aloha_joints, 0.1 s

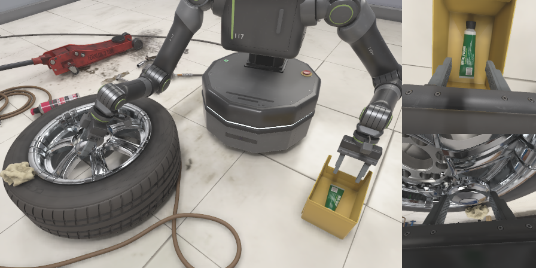R joints 29 23 85 -7 -88 -134, 634 -441 263, 42 -48 -77, 73 68 -3, 69. L joints -15 42 119 40 -80 4, 358 392 165, 29 -5 -95, -20 -98 -1, 58. Torso joints 95. Camera 1028 186 868, -66 -32 -68, -40 92 -4
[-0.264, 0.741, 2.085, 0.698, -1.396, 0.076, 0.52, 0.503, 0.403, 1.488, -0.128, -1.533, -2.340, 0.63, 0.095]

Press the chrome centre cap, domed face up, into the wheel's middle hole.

[-0.258, 0.761, 2.100, 0.715, -1.413, 0.087, 0.52, 0.388, 0.500, 1.623, -0.031, -1.560, -2.299, 0.53, 0.094]
